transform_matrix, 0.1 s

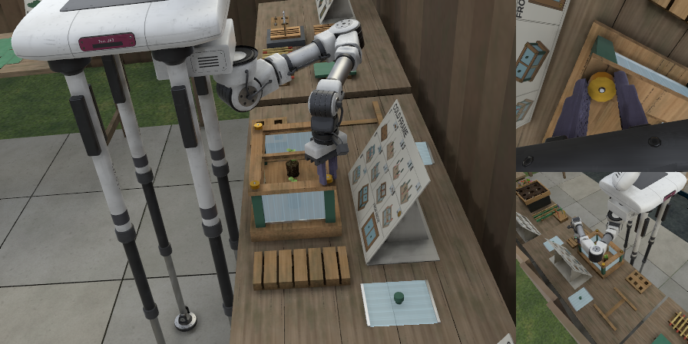R 467 -200 189, 0 -1 -100, -78 -62 0, 26. Base. Camera 402 -1415 1058, -8 82 -56, 99 2 -11
matrix: 0.625 -0.781 0.004 0.467 -0.781 -0.625 -0.008 -0.200 0.009 0.002 -1.000 0.189; gripper: 0.026
base: 0.000 0.000 0.000

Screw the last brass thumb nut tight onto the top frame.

matrix: 0.156 -0.988 0.006 0.467 -0.988 -0.156 -0.015 -0.200 0.015 -0.003 -1.000 0.190; gripper: 0.000
